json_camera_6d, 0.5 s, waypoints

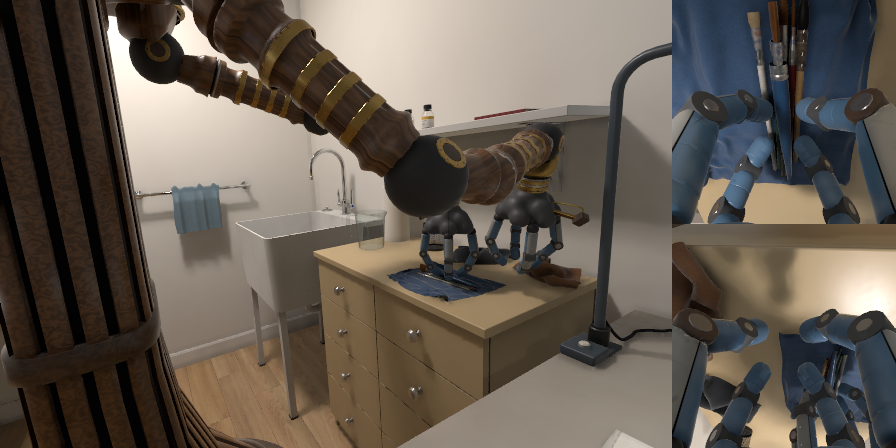R 443 87 819, 5 92 40, -96 -6 26, 48, tips 0 -34 179, 33 0 178, 0 34 178, -33 0 179. L 309 127 927, 7 98 18, 30 -19 93, 38, tips 0 29 179, 28 0 179, 0 -28 179, -28 0 179. Base. Camera 494, -7 -98 -18
{"right": {"position": [0.443, 0.087, 0.819], "rotation": [-0.259, 0.399, -0.879, -0.964, -0.056, 0.259], "gripper": 0.048, "thumb": [0.000, -0.034, 0.179], "index": [0.033, 0.000, 0.178], "middle": [0.000, 0.034, 0.178], "ring": [-0.033, 0.000, 0.179]}, "left": {"position": [0.309, 0.127, 0.927], "rotation": [-0.950, 0.013, 0.310, 0.302, -0.191, 0.934], "gripper": 0.038, "thumb": [0.000, 0.029, 0.179], "index": [0.028, 0.000, 0.179], "middle": [0.000, -0.028, 0.179], "ring": [-0.028, 0.000, 0.179]}, "base": [0.000, 0.000, 0.000]}

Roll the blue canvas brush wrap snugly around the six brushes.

{"right": {"position": [0.442, 0.088, 0.821], "rotation": [-0.259, 0.399, -0.880, -0.964, -0.056, 0.259], "gripper": 0.048, "thumb": [0.000, -0.034, 0.179], "index": [0.034, 0.000, 0.178], "middle": [0.000, 0.034, 0.178], "ring": [-0.034, 0.000, 0.179]}, "left": {"position": [0.307, 0.101, 0.927], "rotation": [-0.951, 0.014, 0.308, 0.300, -0.190, 0.935], "gripper": 0.048, "thumb": [0.000, 0.034, 0.179], "index": [0.033, 0.000, 0.179], "middle": [0.000, -0.033, 0.178], "ring": [-0.033, 0.000, 0.179]}, "base": [0.000, 0.000, 0.000]}
